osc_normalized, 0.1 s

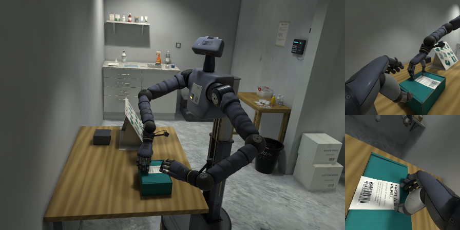R 461 180 92, -4 4 -100, 50 87 2, 48, tips 14 15 125, 21 78 125, 4 78 125, -13 79 122, -27 81 109. L 402 379 184, 2 -78 -62, -70 44 -57, 69, tips 15 -5 124, 21 -89 125, 3 -89 125, -12 -90 122, -27 -92 108. Base. Camera 849 1390 861, -37 -87 -34, -93 36 8

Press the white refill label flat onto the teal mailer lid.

[0.000, 0.000, -0.025, 0.000, 0.000, 0.000, 0.00, 0.000, 0.000, 0.000, 0.000, 0.000, 0.000, 0.000, 0.000, 0.000, 0.000, 0.000, 0.000, 0.000, 0.000, 0.000, 0.000, 0.000, 0.000, 0.000, 0.000, 0.000, -0.44, 0.000, 0.000, 0.000, 0.000, 0.000, 0.000, 0.000, 0.000, 0.000, 0.000, 0.000, 0.000, 0.000, 0.000, 0.000, 0.000, 0.000, 0.000]
